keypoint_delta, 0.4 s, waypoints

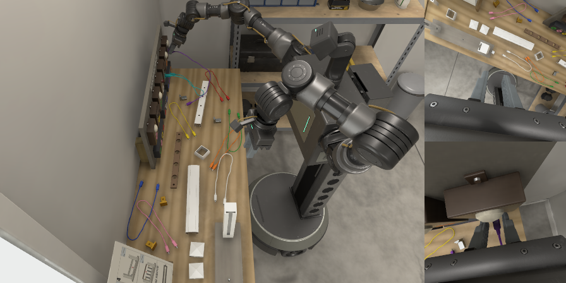R -238 1113 1444, -49 87 0, 1 0 100, 26. L 108 767 525, -20 98 -4, -16 0 99, 26. Base. Camera 2101, 0 81 59, 100 0 0

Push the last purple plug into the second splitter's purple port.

R530476497499498492495499492 L500500500 B500500500
